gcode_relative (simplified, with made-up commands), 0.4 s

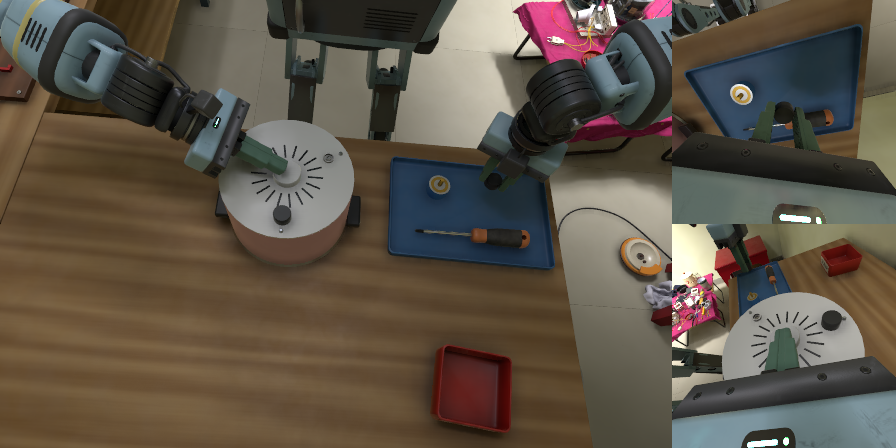R 381 -103 159, 14 86 -49, 99 -16 1, 0. L 332 259 99, 0 0 -100, 45 89 0, 25. Base. Camera 718 -31 730, -40 4 -92, -7 100 7

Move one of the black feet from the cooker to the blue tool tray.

T2 G91 G1 X-0.5 Y0.3 Z-65.1 A0.0 B0.0 C0.0 S0.0
